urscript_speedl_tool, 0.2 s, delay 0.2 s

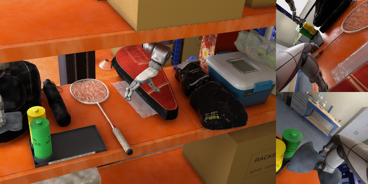R -479 854 1036, 4 100 -7, 45 -8 -89, 13, tips 14 24 134, 25 52 135, 7 55 137, -11 54 132. L 74 948 1400, 10 98 -18, 88 0 48, 104, tips 6 34 118, 25 -136 118, 6 -136 118, -11 -137 115. Base. Camera 1064, 3 55 83, 100 -5 0

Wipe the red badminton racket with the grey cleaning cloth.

speedl(in_tool([0.002, -0.001, -0.050, -0.04, 0.00, 0.00]), a=5) # right
rq_move(255) # right
set_thumb([0.000, 0.000, 0.000]) # right
set_index([0.000, 0.000, 0.000]) # right
set_middle([0.000, 0.000, 0.000]) # right
set_ring([0.000, 0.000, 0.000]) # right
speedl(in_tool([0.000, 0.000, 0.000, 0.00, 0.00, 0.00]), a=5) # left
rq_move(0) # left
set_thumb([0.000, 0.000, 0.000]) # left
set_index([0.000, 0.000, 0.000]) # left
set_middle([0.000, 0.000, 0.000]) # left
set_ring([0.000, 0.000, 0.000]) # left
set_base([0.000, 0.000, 0.00])
